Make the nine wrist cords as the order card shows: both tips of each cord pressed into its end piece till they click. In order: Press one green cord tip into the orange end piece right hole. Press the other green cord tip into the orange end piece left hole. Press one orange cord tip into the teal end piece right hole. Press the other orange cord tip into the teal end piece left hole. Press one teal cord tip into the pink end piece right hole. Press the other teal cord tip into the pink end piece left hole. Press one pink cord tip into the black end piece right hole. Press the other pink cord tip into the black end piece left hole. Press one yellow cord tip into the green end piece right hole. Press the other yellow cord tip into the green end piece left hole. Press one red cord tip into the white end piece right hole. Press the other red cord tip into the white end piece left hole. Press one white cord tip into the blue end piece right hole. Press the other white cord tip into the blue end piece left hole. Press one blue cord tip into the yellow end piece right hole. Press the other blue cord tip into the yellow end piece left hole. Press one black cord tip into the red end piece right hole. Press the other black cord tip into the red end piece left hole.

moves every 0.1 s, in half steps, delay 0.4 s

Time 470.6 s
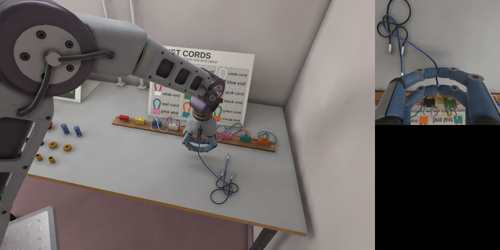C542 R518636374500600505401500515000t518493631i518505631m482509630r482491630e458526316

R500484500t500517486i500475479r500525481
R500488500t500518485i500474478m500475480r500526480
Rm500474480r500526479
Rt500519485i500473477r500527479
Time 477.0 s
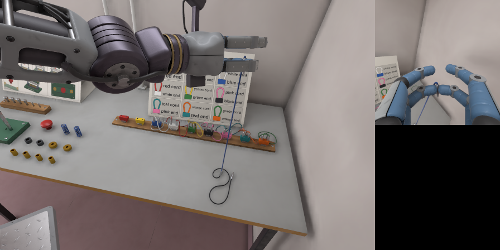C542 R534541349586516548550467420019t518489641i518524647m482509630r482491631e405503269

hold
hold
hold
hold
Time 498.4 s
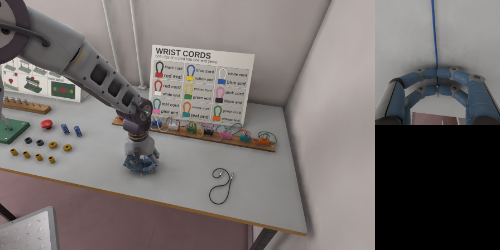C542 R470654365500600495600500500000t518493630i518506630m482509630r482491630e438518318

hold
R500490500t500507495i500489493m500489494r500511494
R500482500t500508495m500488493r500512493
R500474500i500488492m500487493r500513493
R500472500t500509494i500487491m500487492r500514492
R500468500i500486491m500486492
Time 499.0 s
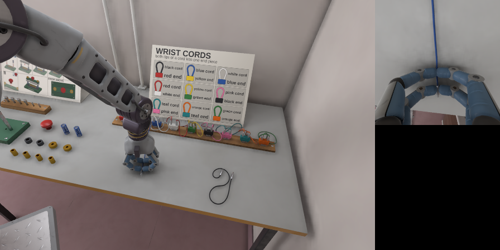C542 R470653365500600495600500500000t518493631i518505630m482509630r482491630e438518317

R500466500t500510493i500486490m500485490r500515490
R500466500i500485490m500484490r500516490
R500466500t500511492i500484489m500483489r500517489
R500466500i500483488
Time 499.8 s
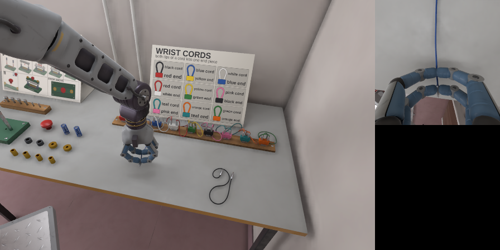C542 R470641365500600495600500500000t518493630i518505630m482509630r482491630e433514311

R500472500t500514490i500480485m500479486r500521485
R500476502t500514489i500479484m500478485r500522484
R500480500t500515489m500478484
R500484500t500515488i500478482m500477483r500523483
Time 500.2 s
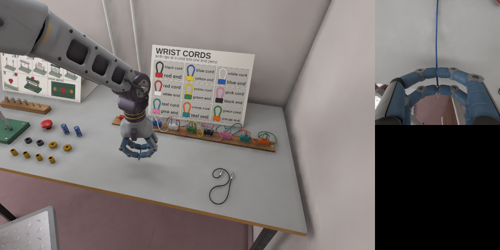C542 R470634365500600495600500500000t518494631i518505630m482509630r482491630e431512307

R500490500t500516488i500477482r500524482
R500494500i500476481m500476482
Rt500516487m500475481r500525481
Rt500517486i500475479r500526480
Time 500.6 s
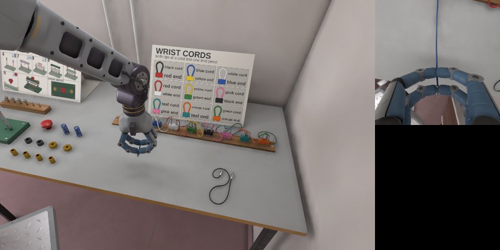C542 R470629365500600495600500500000t518494631i518505630m482509630r482491630e430510304

Rm500474480
Rt500518485i500474478m500473479r500527479
Rt500508507i500502505
Rt500496509i500508506
Rt500495508i500508506
Rt500492504i500508505
Rt500496502i500506505
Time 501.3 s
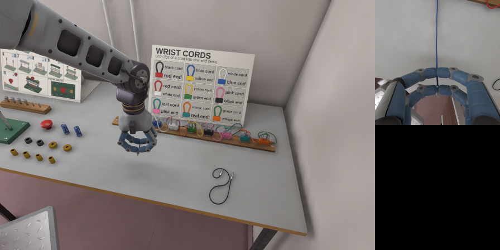C542 R470628365500600495600500500000t518494631i518505630m482509630r482491630e429510304

Ri500505504
Ri500505504
hold
hold
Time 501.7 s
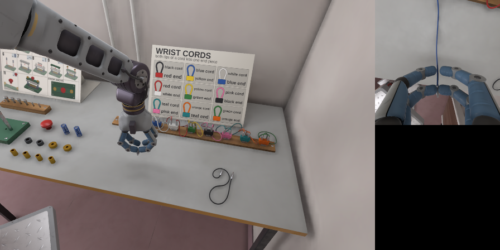C542 R470628365500600495600500500006t518491640i518513638m482508630r482491631e429510304

hold
hold
hold
R500484498510504496500
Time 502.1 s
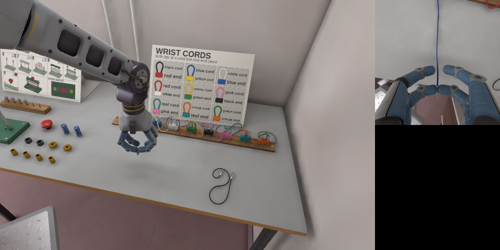C542 R470628365500600495600500500015t518489641i518520643m482508630r482491631e429510304

R498464500525510490500
R493432509548518482500
R493412528567524476500
R488406551575524475500
R488418571573522477500
R484428586567524487500
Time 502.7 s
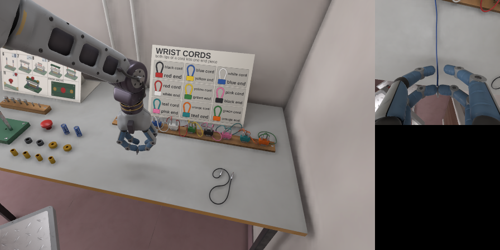C542 R470625365503600502600497497015t518489641i518520644m482508630r482491631e426508299

R485432590564526493500
R484438596560514486500
R483440600558504474500
R483444604557508478500
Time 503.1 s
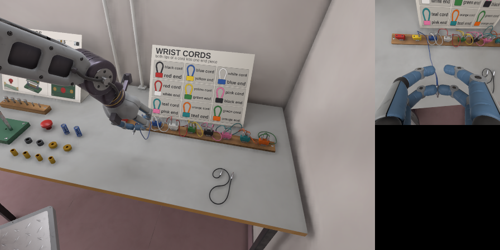C542 R468607376522586545596487477015t518489641i518520644m482508630r482491631e413503279

R486446606559518492500
R490454609558520496500
R495468612556520494500
R503498613549522492500
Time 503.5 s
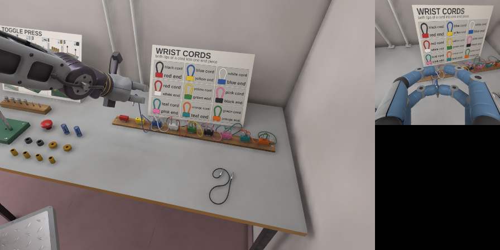C542 R466593395536558573592491462015t518489641i518520644m482508630r482491631e412503279

R508534604543522491500
R503578575534524488500
R493608540528524485500
R484624511520522484500
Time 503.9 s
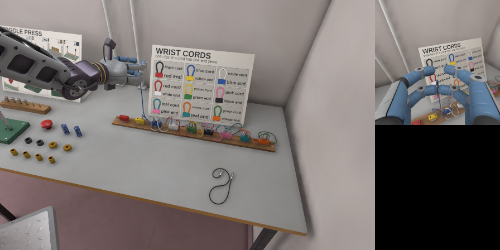C542 R464582417549524584586503449015t518489641i518520644m482508630r482491631e415506295

R481626495511518484500
R478622479500510488500
R477614470490504491500
R477588459485500496500
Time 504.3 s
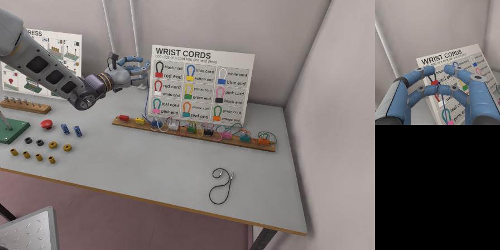C542 R465594432563500578577512438015t518489641i518520644m482508630r482492631e417519327

R479566461484500499500
R484540468486500500500
R490526479490498502500
R496512490
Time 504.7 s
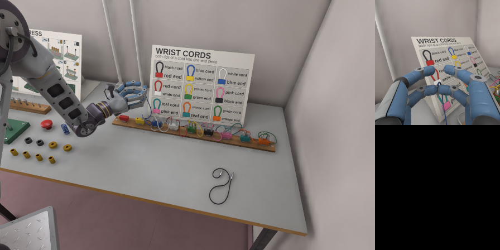C542 R461617428569493572573507432015t518489641i518520644m482508630r482492631e416535347

R499504496
hold
hold
hold
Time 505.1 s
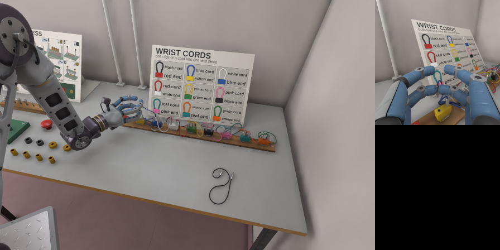C542 R458628422568499573573500432015t518489641i518520644m482508630r482491631e414537350

hold
hold
hold
hold
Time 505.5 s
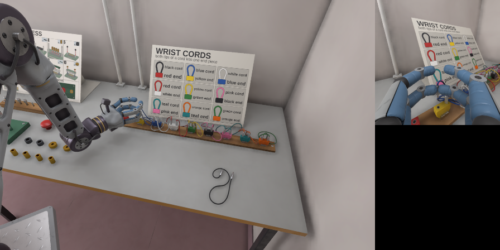C542 R458628421568500574574500432015t518489641i518520644m482509630r482491631e414537350

hold
R500512498
R499524496498500500500
R498528498
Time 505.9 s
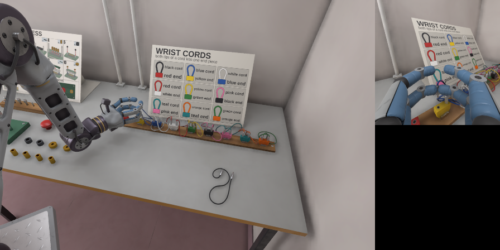C542 R458628421568500574574500432015t518489641i518520644m482509631r482491631e414537350

R498520500
R500518500
R502516500
R500514500
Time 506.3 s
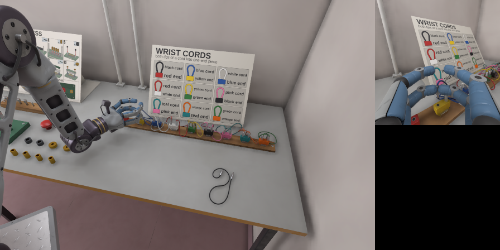C542 R458631421568500574574500432015t518489641i518520644m482509631r482491631e414539351

R500514500
hold
hold
hold
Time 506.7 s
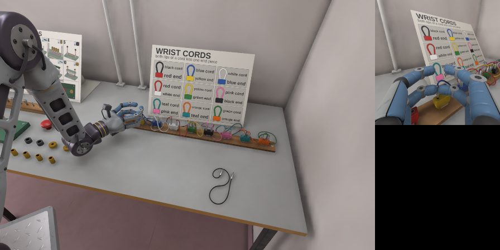C542 R458634421568500574574500432015t518489641i518520644m482508630r482491631e414542354

R500500500
R500488500
R500486500
R502492502
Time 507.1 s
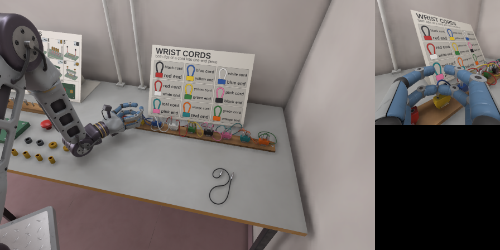C542 R458635421568500574574500432015t518489641i518520644m482509631r482491631e414543354

hold
hold
hold
hold
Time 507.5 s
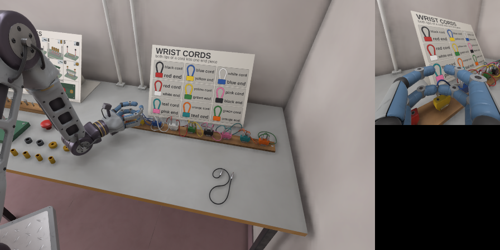C542 R457633421568500574574500432015t518489641i518520644m482508631r482491631e414541353

hold
R500502500
R500504500
R500508500
R500512500
R500514500
R500512500
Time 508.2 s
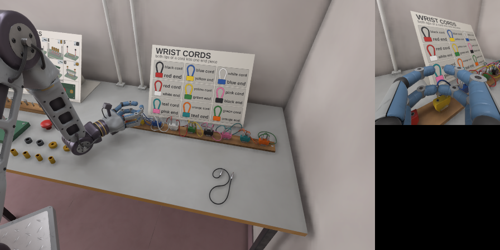C542 R458633421568500574574500432015t518489641i518520644m482508631r482491631e414541353

R500512500
hold
hold
R500500500
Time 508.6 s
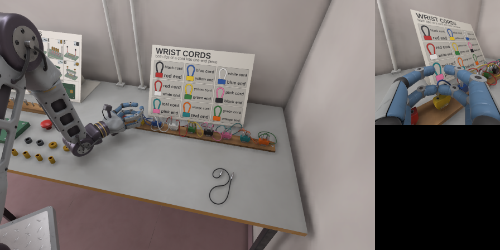C542 R458635421568500574574500432015t518489641i518520644m482509631r482491631e414543354

R500488500
R498486498
R495492497
hold
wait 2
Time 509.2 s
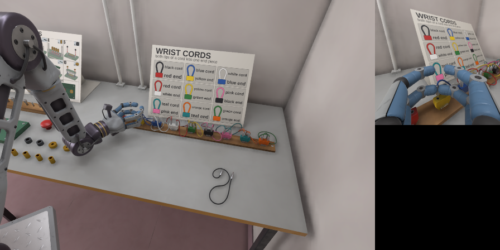C542 R458634421568501574574500432015t518489641i518520644m482508631r482491631e414542353

R500502500
R500504500
R500508500
R500512500
R500514500
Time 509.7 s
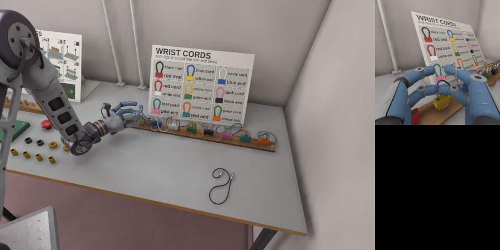C542 R457633421568500574574500432015t518489641i518520644m482508631r482491631e414541353

R500512500
R500510500
hold
R500508500
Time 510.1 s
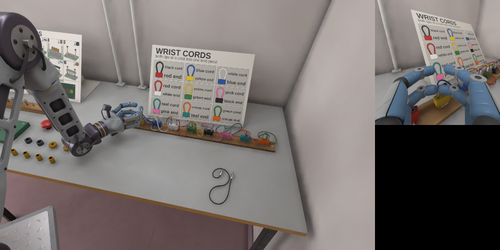C542 R457635421568500574574500432015t518489641i518520644m482509631r482491631e414542354

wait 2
R500512500
R500518500
R500522500
R500522500
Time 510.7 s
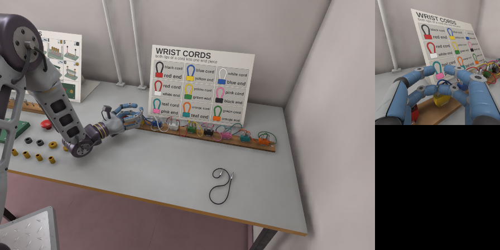C542 R457635421568500574574500432015t518489641i518520644m482509631r482491631e414543355

R500516500
hold
hold
R500508500t500501499i500504503m500475481r500525481
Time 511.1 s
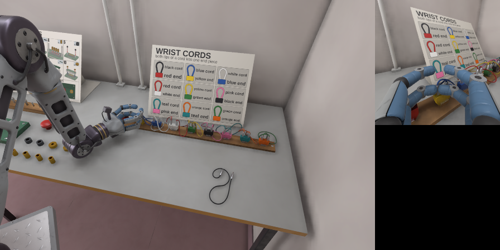C542 R457637421568500574574500432015t518489641i518520644m482509630r482491631e414544356

R500500500t500501500i500502501m500487493r500513493
Rt500499500i500499500m500499500r500501500
Ri500498499m500501500r500499500
Rt500498500i500499501
Rt500498500i500501501
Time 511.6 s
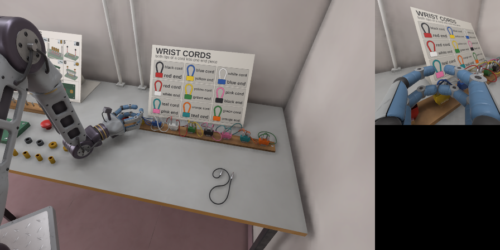C542 R457637421568500574574500432016t518489641i518521644m482509631r482491631e414544356

R500498498t500497500i500503502m500502500r500498500
R495496495t500495498i500510502m500507500r500493500
R488494488t500496494i500518502m500509500r500490500
R480494479t500496493i500519501m500506500r500493500
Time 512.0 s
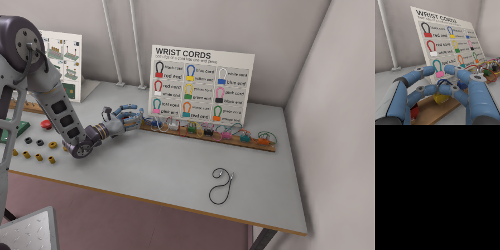C542 R457637421568501574574499432017t518488641i518521645m482510631r482490631e414544355

R477488473t500498493i500516500r500497500
R481482473496498501500
R499468468489498498500t500500497i500505499r500501499
R520456462481500493500i500501499
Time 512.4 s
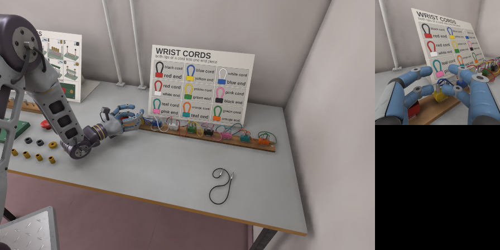C542 R455636419568501574574500432033t518483637i518533648m482516631r482483631e413543355

R540452463463500486500t500501499
R551454469448496481500i500498499
R560456473441492478500i500498498
R561458475441488476500i500498497
